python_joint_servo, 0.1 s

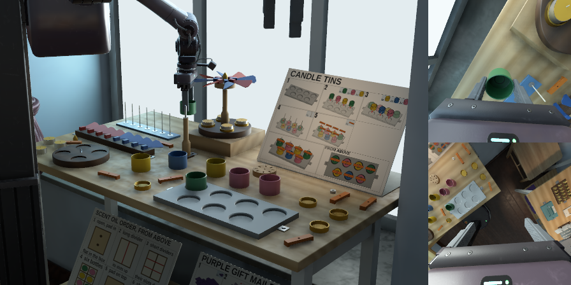R joints 0 138 -4 101 -74 46 106, 393 -471 495, 0 0 -100, 0 -100 0, 110. L joints 81 56 -125 57 -50 17 -110, 488 519 86, 0 0 -100, -49 -87 0, 55. Torso joints 894. Base. Camera -107 -1598 665, 30 90 -31, 95 -31 0
right.servo_j([-0.001, 2.406, -0.073, 1.759, -1.295, 0.803, 1.845])
right.gripper.move(0.110)
left.servo_j([1.420, 0.970, -2.178, 1.001, -0.876, 0.290, -1.918])
left.gripper.move(0.055)
torso.move(0.894)
base.move(0.000, 0.000, 0.000)

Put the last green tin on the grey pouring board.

right.servo_j([-0.003, 2.406, -0.073, 1.757, -1.294, 0.803, 1.846])
left.servo_j([1.565, 1.046, -2.173, 1.119, -1.006, 0.249, -1.936])
left.gripper.move(0.052)
